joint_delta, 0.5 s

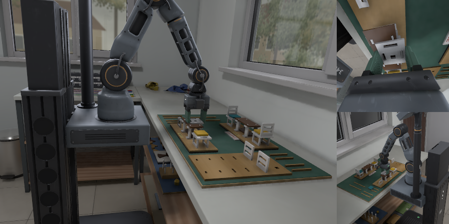R joints 0 17 134 0 28 -90, 386 -2 93, 2 0 -100, 100 0 2, 55. Torso joints 465. Base. Camera 49 -905 372, 23 94 -26, 97 -22 6

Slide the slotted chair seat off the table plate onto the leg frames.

R447498466496549553490 B500500500
